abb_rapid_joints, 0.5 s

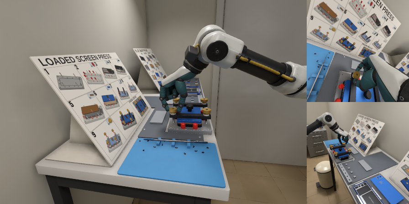R joints 55 4 66 -13 -81 25, 684 -313 61, 0 1 -100, 87 -49 0, 11, tips 11 29 124, 17 66 125, 6 45 63, -10 42 56, -22 41 51. Torso joints 273. Base. Camera 719 171 240, 5 -95 -31, -100 -4 -6
MoveAbsJ [54.6,3.9,65.8,-13.4,-81.5,25.3], vmax, fine, tool0;
g_MoveTo 11.0;
Set_thumb [10.7,29.3,123.8];
Set_index [16.8,65.9,125.0];
Set_middle [6.4,44.8,63.0];
Set_ring [-10.0,41.9,56.3];
Set_little [-21.8,41.3,51.2];
Set_torso [273.0];
Set_base [0.0,0.0,0.0];

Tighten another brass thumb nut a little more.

MoveAbsJ [55.1,12.4,70.0,7.0,-82.9,3.6], vmax, fine, tool0;
g_MoveTo 17.4;
Set_thumb [13.6,23.6,123.7];
Set_index [16.1,68.9,124.9];
Set_middle [6.4,43.3,69.0];
Set_ring [-10.0,40.5,60.3];
Set_little [-21.8,40.8,54.2];
